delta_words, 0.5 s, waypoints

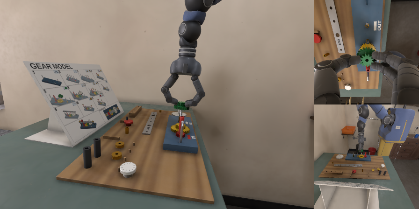R 102 136 575, -1 100 0, 98 1 -21, 25, tips 0 -26 159, 15 22 160, -15 22 160. Base. Camera 272, 1 24 97, 100 -6 0

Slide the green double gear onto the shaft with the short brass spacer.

R right 1 down 6 tipaway 0 close 14t500503499i500497499m500498499 B500500500
